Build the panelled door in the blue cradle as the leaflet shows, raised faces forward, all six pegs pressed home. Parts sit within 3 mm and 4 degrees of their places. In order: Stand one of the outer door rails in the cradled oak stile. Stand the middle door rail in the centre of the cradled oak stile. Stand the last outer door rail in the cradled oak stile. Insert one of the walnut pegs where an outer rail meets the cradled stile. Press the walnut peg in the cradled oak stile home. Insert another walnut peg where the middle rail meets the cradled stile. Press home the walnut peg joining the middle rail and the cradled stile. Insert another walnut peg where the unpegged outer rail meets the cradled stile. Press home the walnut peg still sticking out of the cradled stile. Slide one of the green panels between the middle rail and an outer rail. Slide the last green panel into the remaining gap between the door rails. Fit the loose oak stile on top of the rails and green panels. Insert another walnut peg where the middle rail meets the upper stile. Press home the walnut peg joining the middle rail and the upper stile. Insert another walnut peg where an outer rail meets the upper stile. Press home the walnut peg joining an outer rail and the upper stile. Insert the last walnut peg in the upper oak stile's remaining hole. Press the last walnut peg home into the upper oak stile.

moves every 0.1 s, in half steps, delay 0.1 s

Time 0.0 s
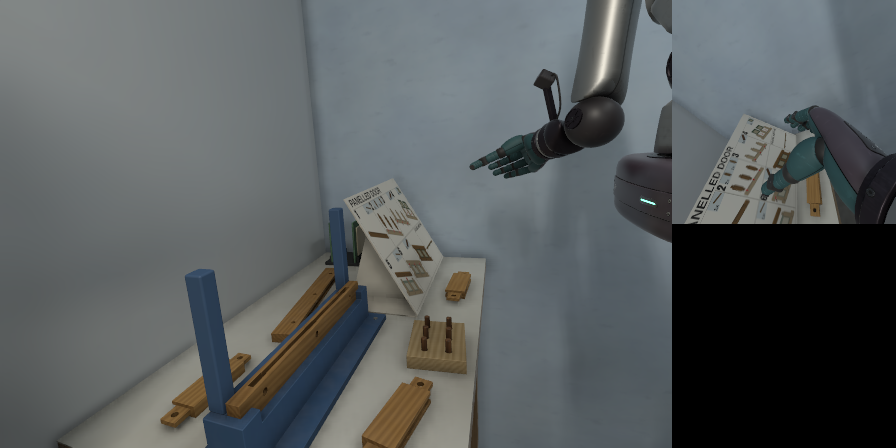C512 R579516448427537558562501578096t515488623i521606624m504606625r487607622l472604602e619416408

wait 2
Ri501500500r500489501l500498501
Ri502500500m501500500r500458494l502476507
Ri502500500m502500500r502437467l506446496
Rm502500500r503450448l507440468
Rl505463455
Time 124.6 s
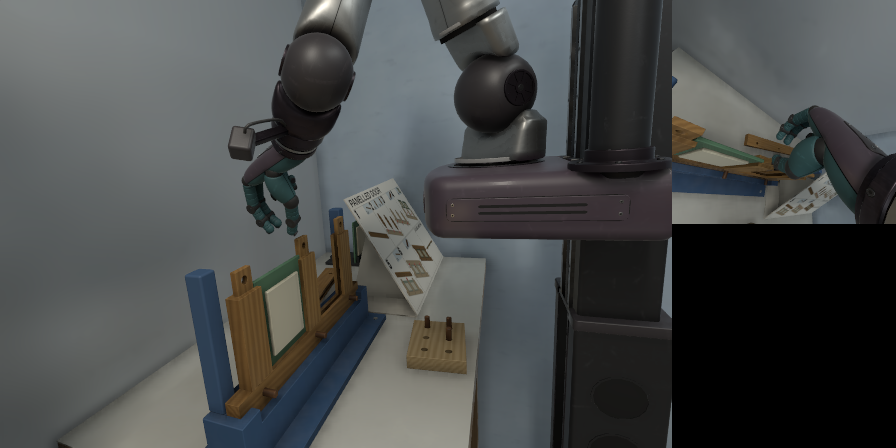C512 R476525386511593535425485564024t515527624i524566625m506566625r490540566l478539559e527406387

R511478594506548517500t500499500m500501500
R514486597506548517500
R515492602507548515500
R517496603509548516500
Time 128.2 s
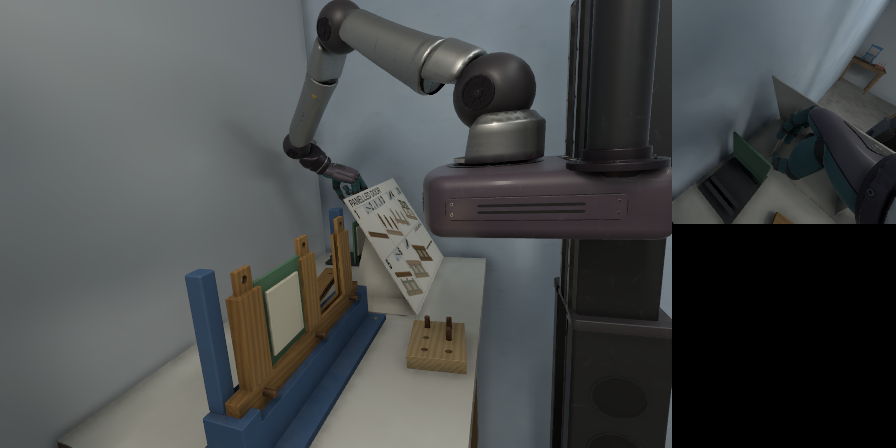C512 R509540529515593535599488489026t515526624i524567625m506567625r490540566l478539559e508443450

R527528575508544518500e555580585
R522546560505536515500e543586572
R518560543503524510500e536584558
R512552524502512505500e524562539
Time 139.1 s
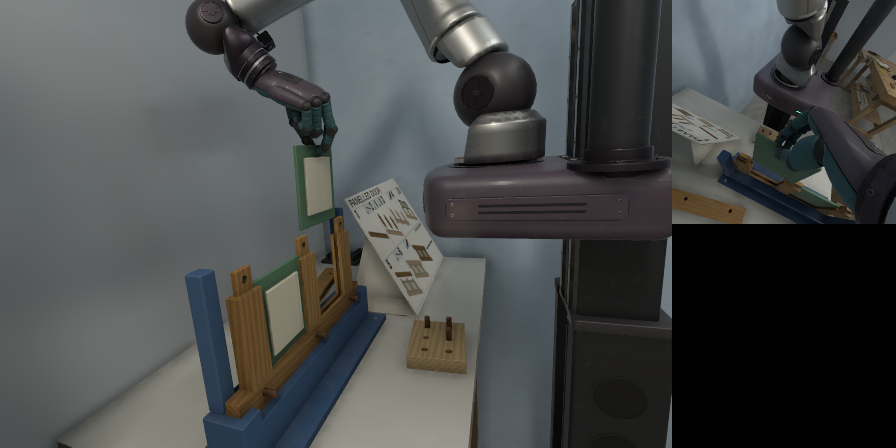C512 R491500408512594531594499465000t516539624i522554625m505552624r490543556l478542551e529413430

hold
R504498501501498498500
R504498501501494496500
R503498503501492496500
R501500503501490496500
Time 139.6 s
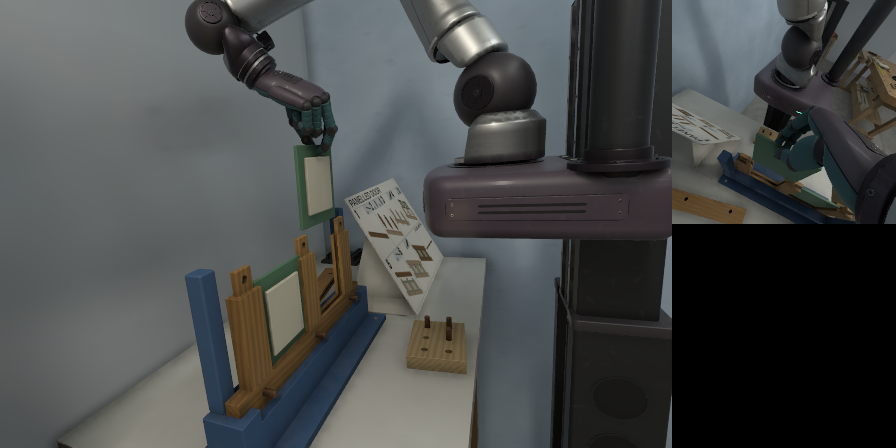C512 R491500408513594531594498467000t515539624i522554625m505552624r490543556l478542551e528413430

R501506503
R502514501
R504522501
R504528500t499538479
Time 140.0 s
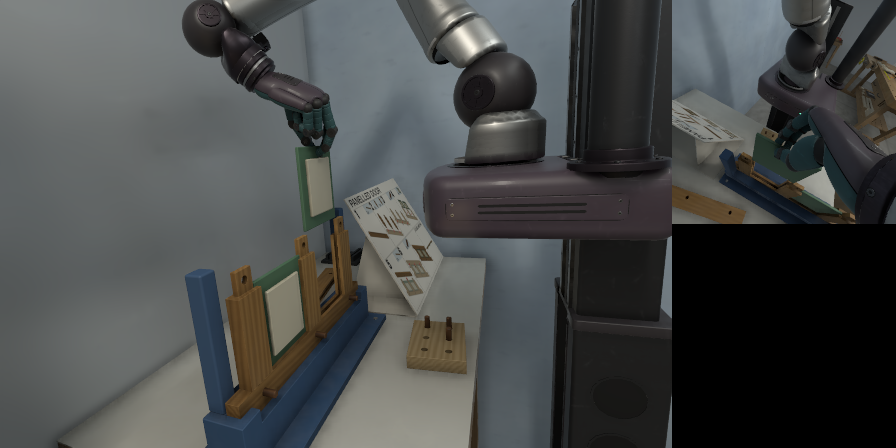C512 R491501408513594532595497470000t515539624i522554625m505552624r490543556l478542551e526414430

R504534501
R502536501
R502532501
R502524501500500500500
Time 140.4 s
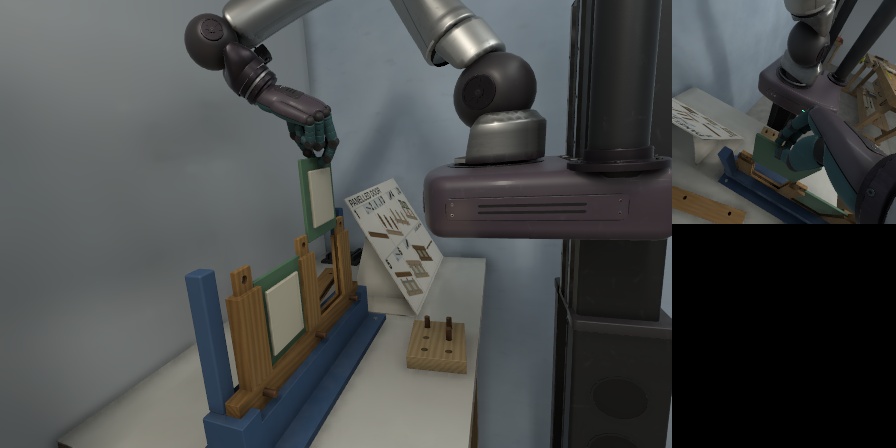C512 R491506408513594532595497470000t515539624i522554625m505552624r490543556l478542551e523416432

R504516500
R504512501
R502508501
hold
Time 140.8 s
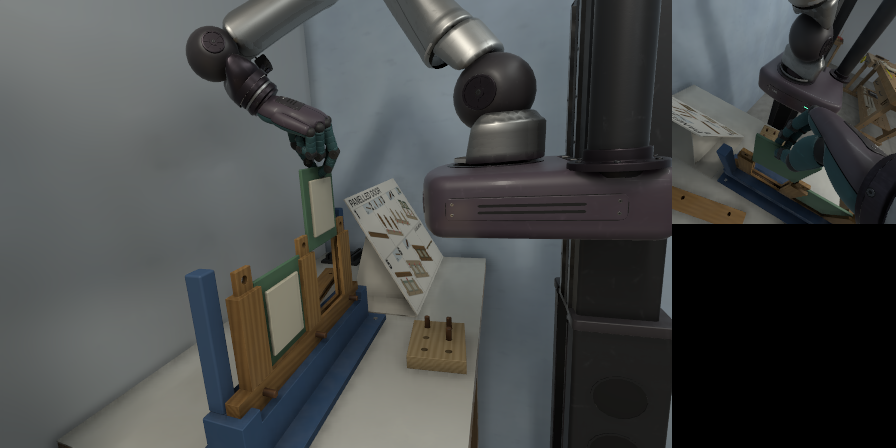C512 R491509408513594532595497470000t515539624i522554625m505552624r490543556l478542551e522417432

hold
hold
hold
R504524500
R504550500
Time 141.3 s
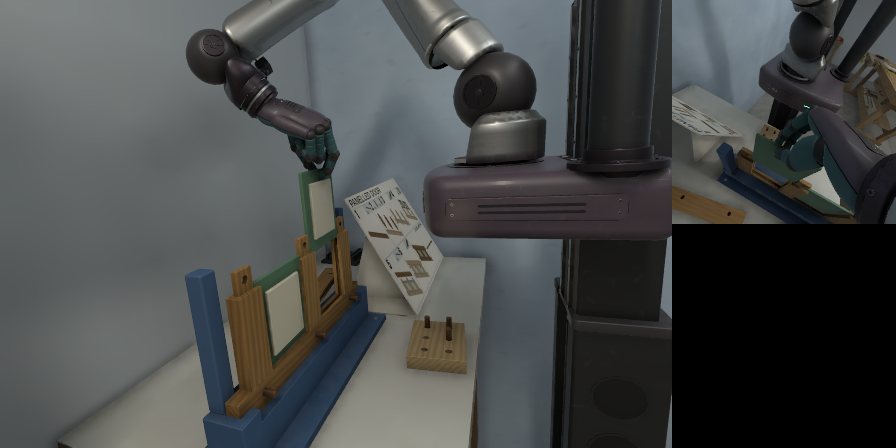C512 R491510408513594532595497470000t515539624i522554625m505552624r490543556l478542551e521418433

R504574500t498538478m499483490
R502580501
R502582501
R504582501
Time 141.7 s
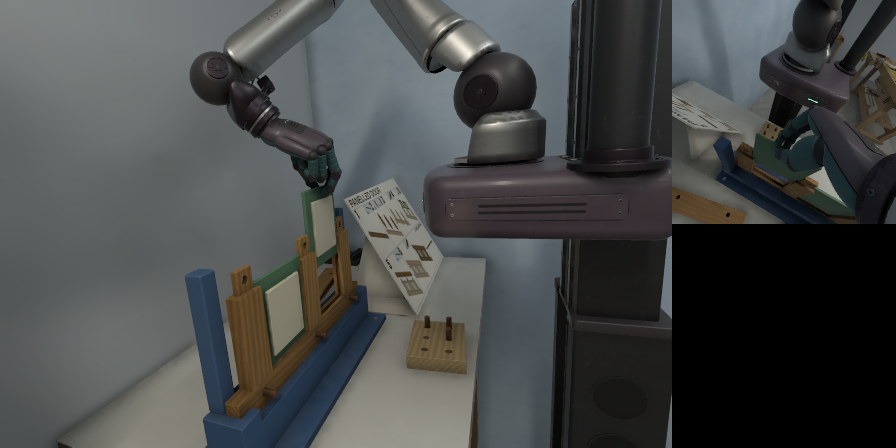C512 R491519408514594533595497470000t515539624i522554625m507552624r490543556l478542551e517422434

R504584500
R504582500e455552517
R503570499
R502554501
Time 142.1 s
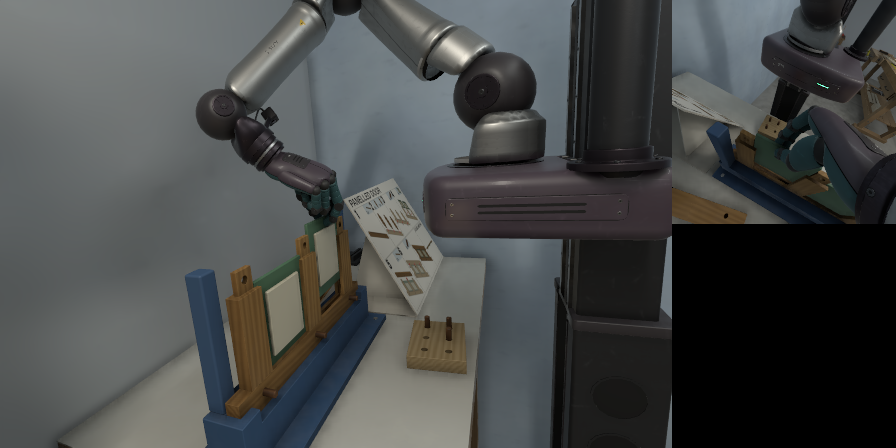C512 R491534408514594533595497470000t515539624i522554625m507552624r490543556l478542551e508431437

R502538501
R502526501
R504516500
Rt498530486i498486494m498487493
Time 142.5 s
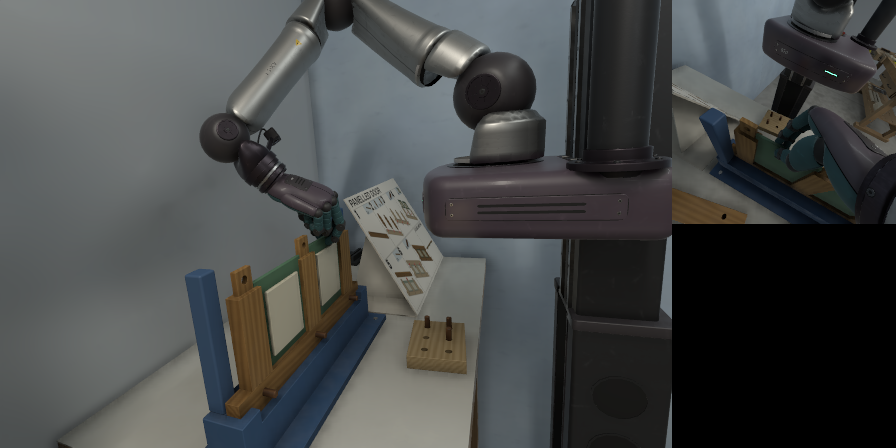C512 R491540408514594532595497470000t515539624i522554625m507552624r490543556l478542551e505434438

Rt498511496i500495498m499496498
Rt500499500i500501500m500501500
Rt500497500i500503500m501503500
Rt499496500i500505500m501505500
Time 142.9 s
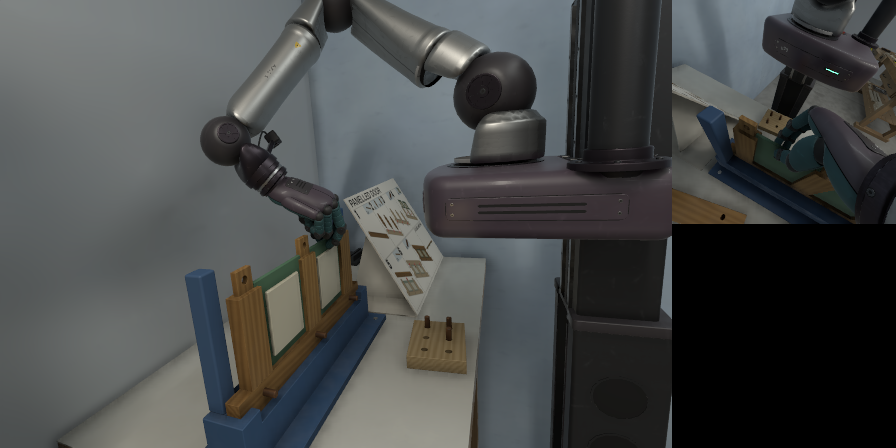C512 R491541408513594532595497470003t515536625i523555625m507553624r490543556l478542551e505434438

Rt500494499i500509500m500510501r500498503l500498504
Ri500505501m500511502r500499503l500499503
Rt500497500m499507502r500498506l501498505
R502498501i501500500m499501500r500500504l501500503
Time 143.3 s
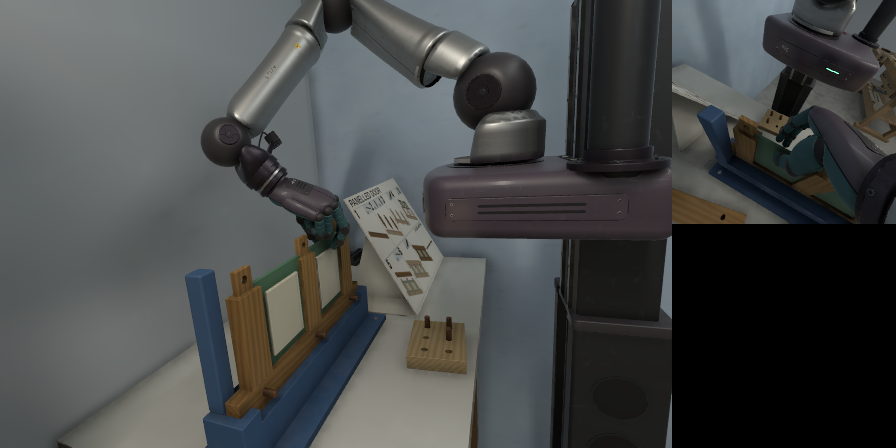C512 R491541408513594532595497470017t515531624i523563626m507564625r490542559l478540554e505435438

Rt500501500m499499500r500500504l500500503
Rt500501500m500498500r500500502l500500502
Rr500500502
Rl501500501
Rr500500502l501500501
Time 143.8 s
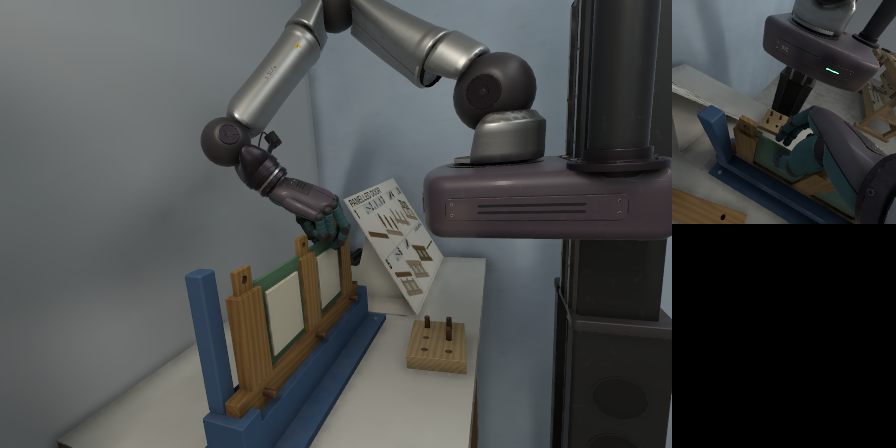C512 R491541408513594532595497470017t515531624i524563625m506563625r490541565l479540559e505435438

Rr500499501
R502496501t500497500i500503500m500503500r500499501l500499501
R501476503
R495454507t500494500i500506500m500506500
R473438526495500502500t500487500i500513500m500513500
R449440549492498505500t500495500i500505500m500505500
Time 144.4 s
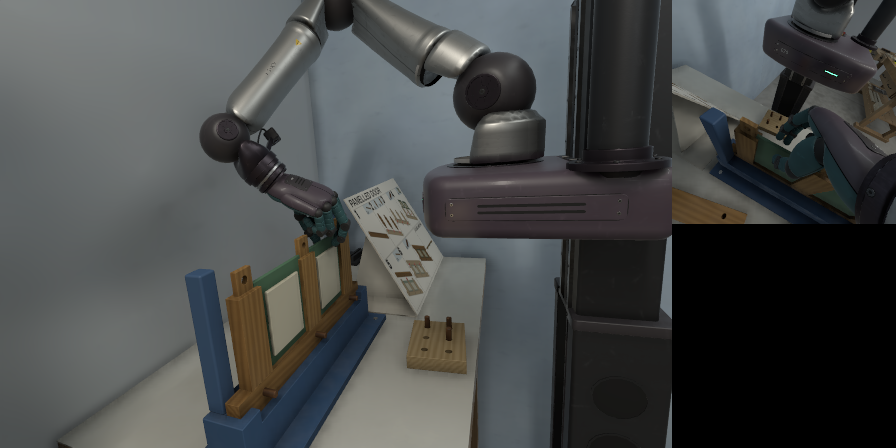C512 R491538408513594532595497470023t515527624i524566625m506566625r490540566l478539559e506433438

R429468576488498510500t500487500i500513500m500513500
R425502596486498510500t500488500i500512500m500512500
R432534607485498511500t500489500
R447554612486498510500
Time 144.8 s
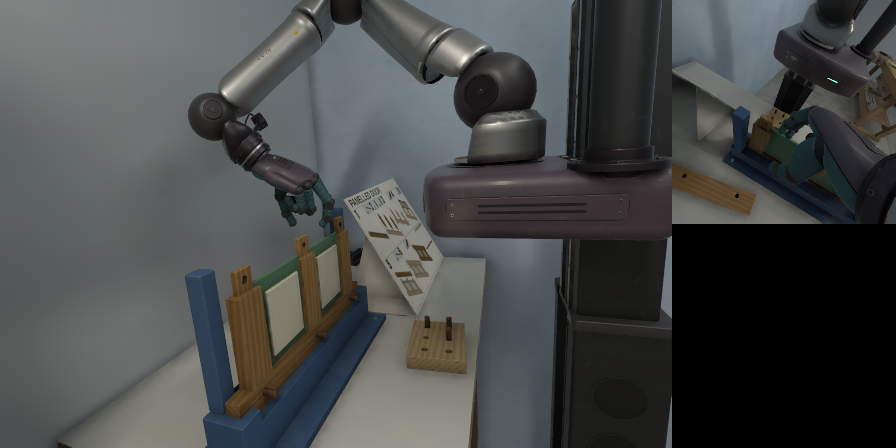C512 R480533419509596526596499471057t515511625i524583626m507583626r490540566l478539559e510433443

R463566614487498512500
R479574616489498513500
R495578616489498513500
R508580614489496513500
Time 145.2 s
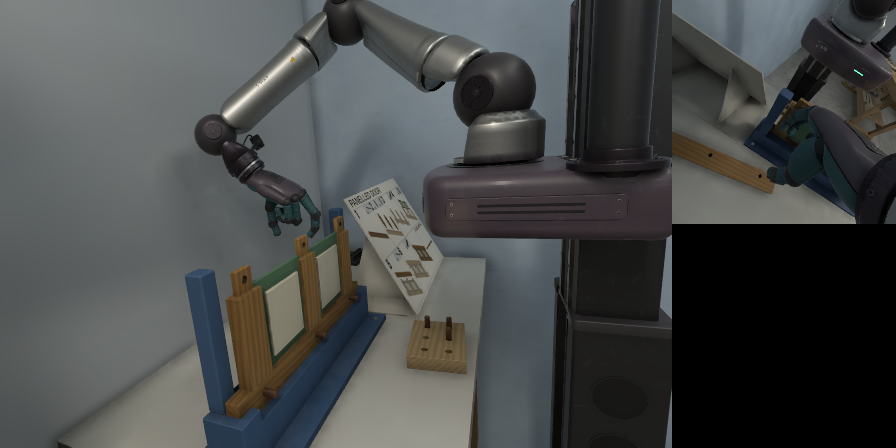C512 R474542435504598519596502472062t515508624i524586625m507586625r490540566l478539559e511439450

R519580612487496512500
R526580612487496512500
R530580612487496512500
R528582611488498510500
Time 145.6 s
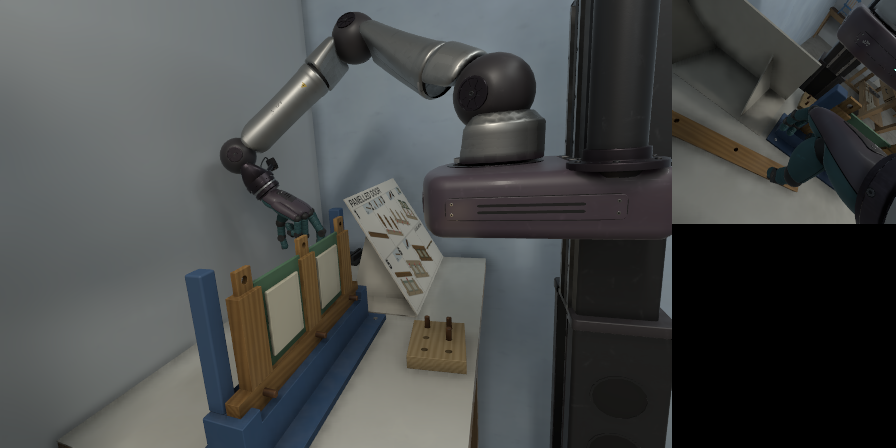C512 R475554452498599512596506473062t515508624i524586625m507586625r490540566l478539559e516446459

R525586608488498510500
R518588599488498508500
R511590573491498507500
R505586543
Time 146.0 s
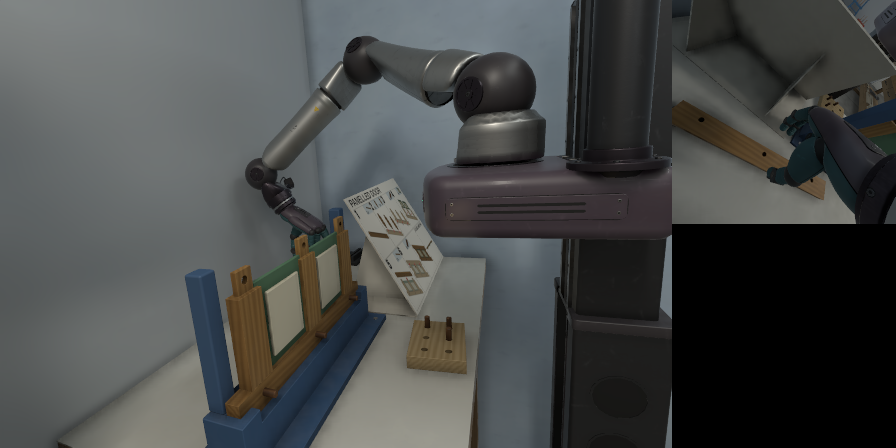C512 R479570471492600504596509474062t515508624i524586625m507586625r490540566l478539559e521459468

R503562516
R500536504
hold
hold
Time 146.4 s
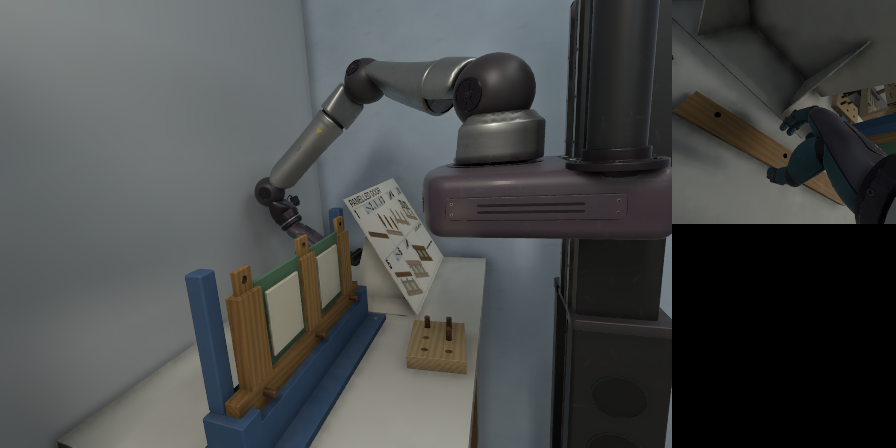C512 R479579475490599503596510474062t515508624i524586625m507586625r490540566l478539559e520466470

hold
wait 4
R500498496
hold
hold
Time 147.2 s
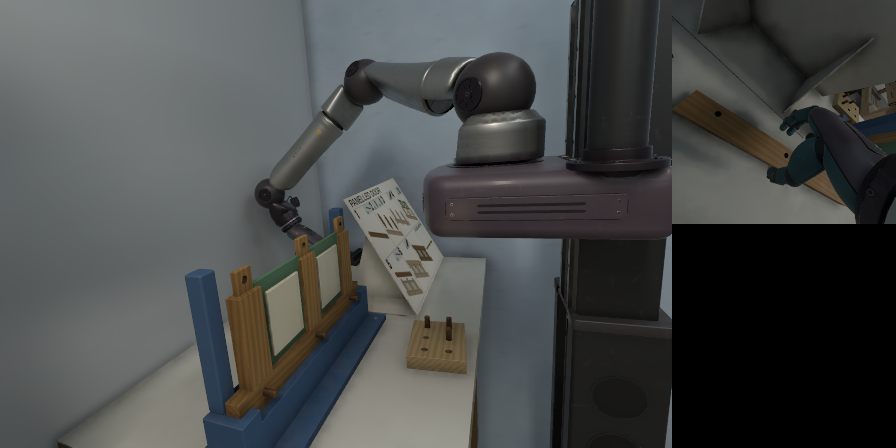C512 R479580475490599503596510474062t515508624i524586625m507586625r490540566l478539559e520466470

R501498498
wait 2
R503516499
R501534498
R501546498
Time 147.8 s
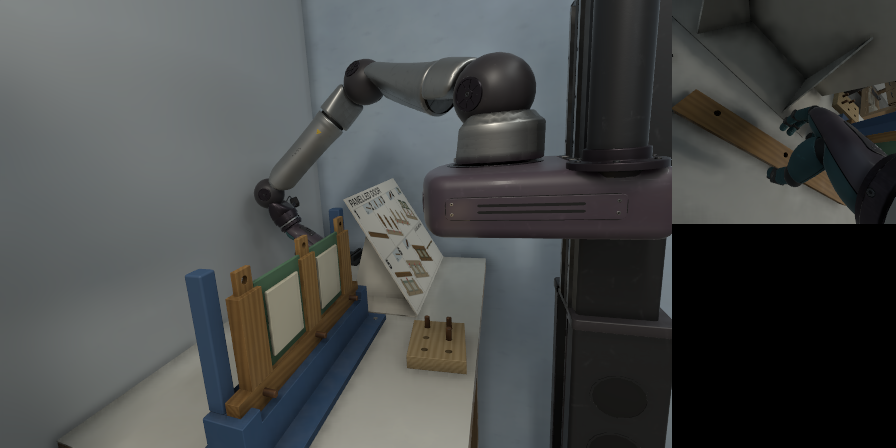C512 R479580474490599503596510474062t515508624i524586625m507586625r490540566l478539559e519467470

R501544498
R503540499
R503534499t500506500i500495500m500495500
R503526499
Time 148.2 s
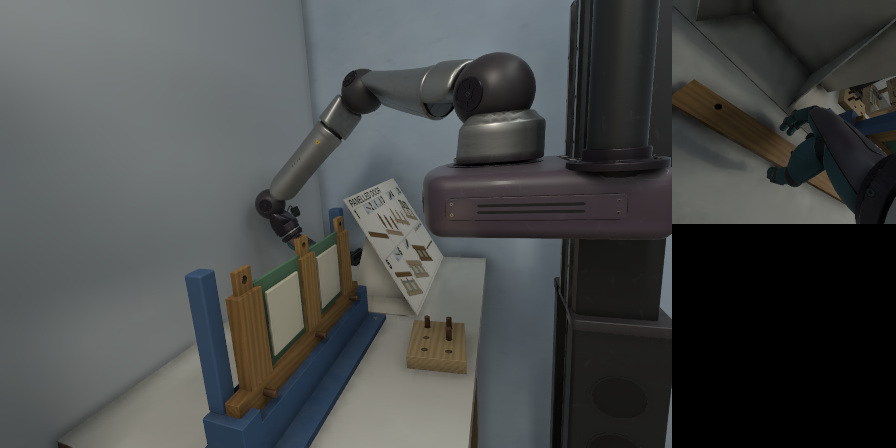C512 R478587474490599503596510474062t515508624i524586625m507586625r490540566l478539559e518472470

R501516498i500495500m500495500
Rt500504500i500495500m500495500
Rt500504500i500495500m500495500
Rt500504500i500495500m500495500
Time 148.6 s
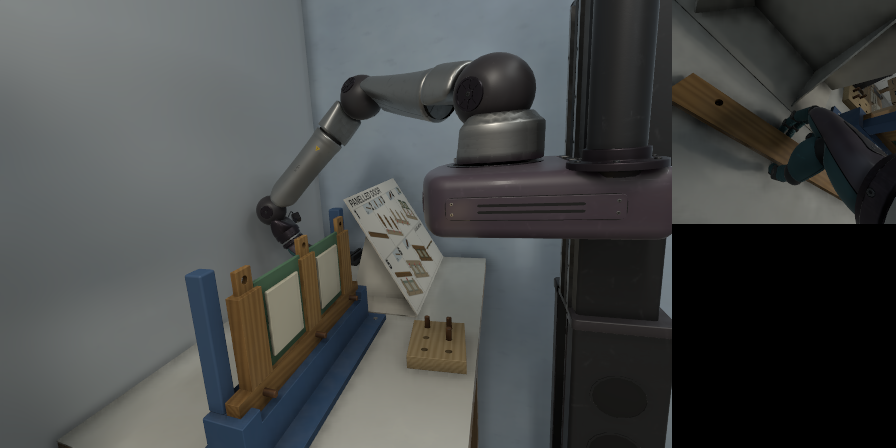C512 R478590474490599503596510474050t515514624i524579625m507579625r490540566l478539559e517474470

Rt500504500i500495500m500495500
Rt500504500i500498500m500499500
Rt500501500m500499500
Rt501516497i499493499m500493498r500500499l501501499
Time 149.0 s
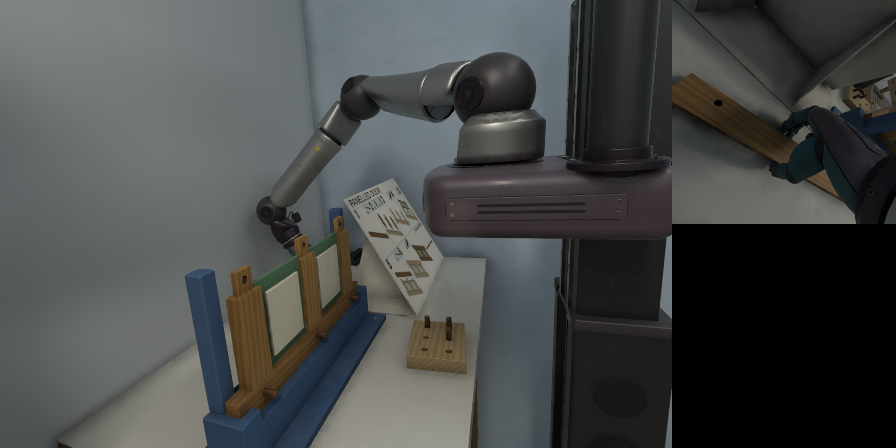C512 R478590474490599503596510474042t515517625i524575626m507575626r490540566l478539559e517474470

R503500499t503532491i498485497m499484495r500500497l501500497
Rt504541484i498479494m499480492l501500497
Rt504540485r500500497l501500497
Rt504541484i498478494m499479492r500500497l501501497
hold
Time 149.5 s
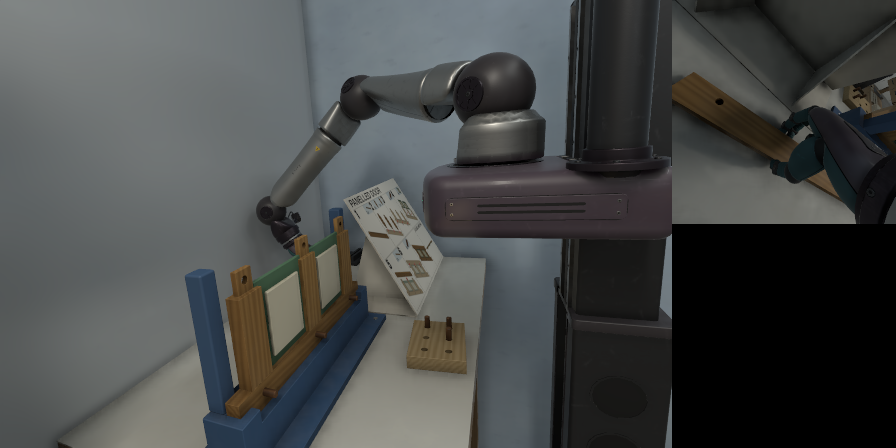C512 R478590474490599503596510474037t515520624i524573625m506573625r490540562l479539556e517474470

Rr500500497l500500498
Rl500500498
Rr500501497
hold
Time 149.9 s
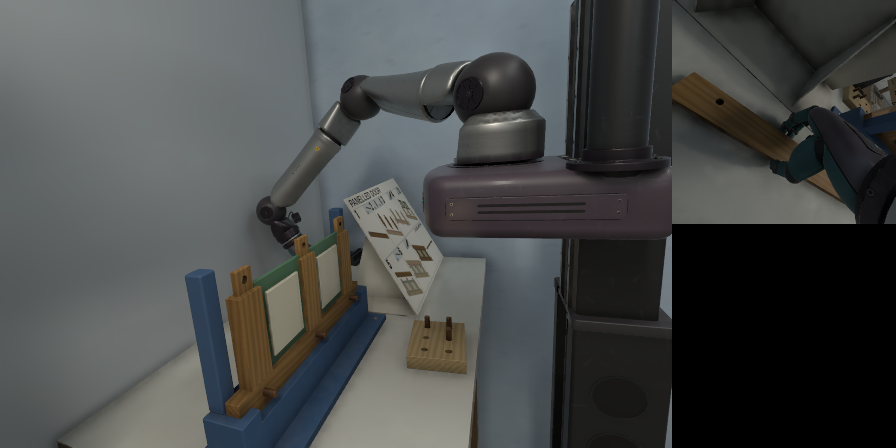C512 R479590474490599503596510474037t515520624i524573625m506573625r490541558l479540553e517474470

R501496498r500501498l500501499
R503478499
R501454498
R501428498r499501499l500501499
R500406494
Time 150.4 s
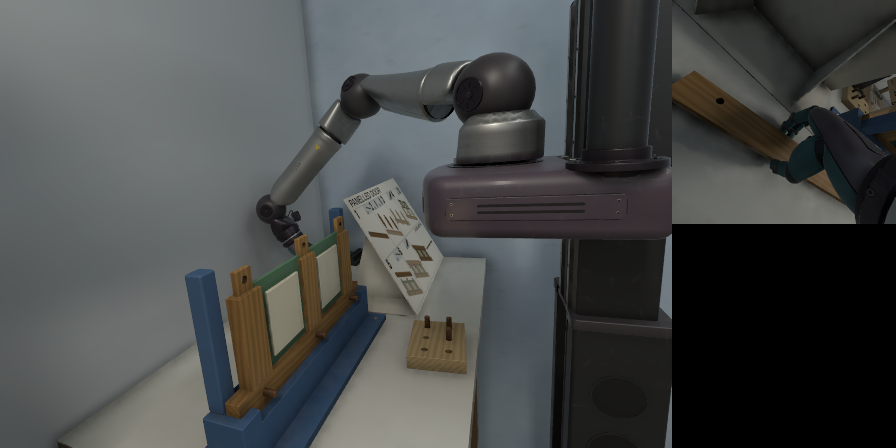C512 R478587474490599503596510474037t515521624i524573625m506573625r490541557l478541552e518470470

R498386489
R494372483
R491362477
R492358476
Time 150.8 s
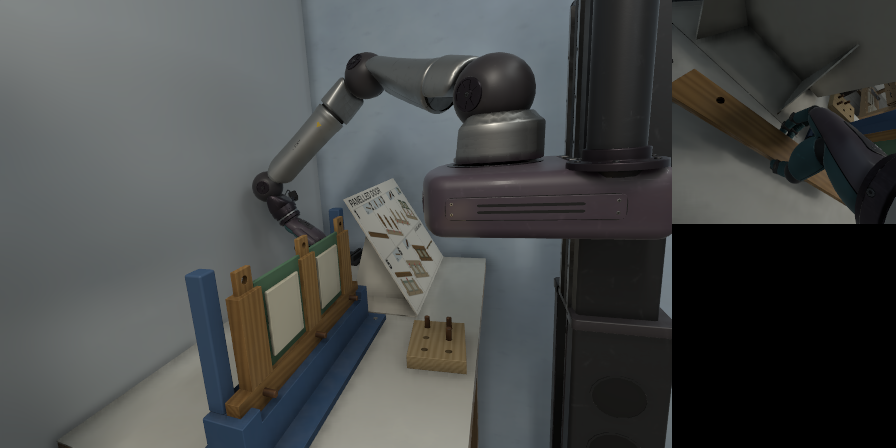C512 R478572473490599503596510474037t515521624i524573625m506573625r490542556l478542551e521461469

R492356476
R492356476
R490358475
R490358475
